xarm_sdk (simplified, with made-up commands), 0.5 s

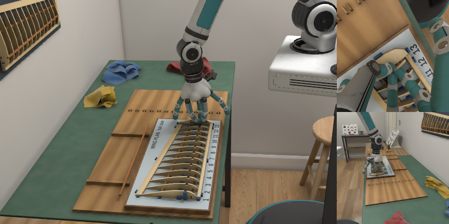R 385 224 53, -10 -7 -99, -24 97 -4, 2, tips 0 -8 146, 89 -29 145, 6 7 148, -6 7 147, -89 -29 145. Base. Camera -86 1622 840, 34 -82 -46, -93 -36 -5
arm.set_servo_cartesian([385.1, 223.5, 53.3, -177.6, -6.7, -166.3])
arm.set_gripper_position(11)
arm.move_thumb(0.0, -8.0, 146.0)
arm.move_index(89.5, -28.8, 144.5)
arm.move_middle(6.3, 7.2, 147.6)
arm.move_ring(-6.1, 7.3, 147.1)
arm.move_little(-89.4, -28.6, 145.4)
base.move(0.0, 0.0, 0.0)

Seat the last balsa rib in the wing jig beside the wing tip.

arm.set_servo_cartesian([384.7, 223.3, 52.1, -177.6, -6.8, -166.4])
arm.set_gripper_position(39)
arm.move_thumb(0.0, -11.5, 145.6)
arm.move_index(90.5, -29.3, 144.0)
arm.move_middle(8.3, 9.9, 147.0)
arm.move_ring(-8.1, 10.3, 146.8)
arm.move_little(-90.4, -29.1, 145.0)
